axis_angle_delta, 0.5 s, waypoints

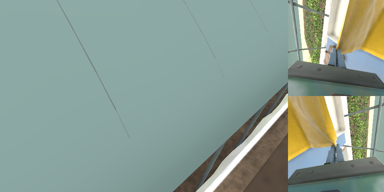R 669 -52 210, 82 2 -57, 57 1 82, 4. L 663 213 212, 82 3 -57, -57 -1 -82, 3. Base. Camera 1508 -115 1065, -58 48 -66, 62 78 2

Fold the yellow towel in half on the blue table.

right position: -3.4 -0.9 -0.9; rotation: -0.02 0.47 0.88 0.2; gripper: 0.0
left position: -4.1 -0.7 -0.8; rotation: 0.31 0.22 0.93 1.0; gripper: 0.0
base: 0.0 0.0 0.0
